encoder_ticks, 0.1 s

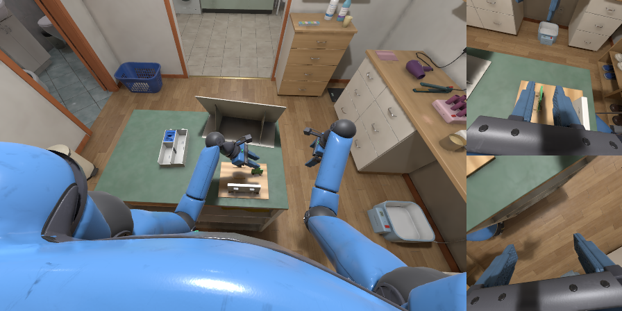R joints 7 23 95 7 -111 96, 577 -254 116, 13 9 -99, 98 -18 11, 94. L joints -8 4 108 47 -92 119, 478 -5 128, 13 -75 -65, -99 -17 0, 32. Torso joints 739. Base. Camera 97 15 790, 51 11 -85, 22 -98 0
2129,2305,3128,2122,789,3138,94,1955,2098,3278,2578,1005,3397,32,739,0,0,2048

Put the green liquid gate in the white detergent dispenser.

2129,2305,3128,2122,789,3138,94,1937,2097,3240,2577,1046,3378,32,739,0,0,2048
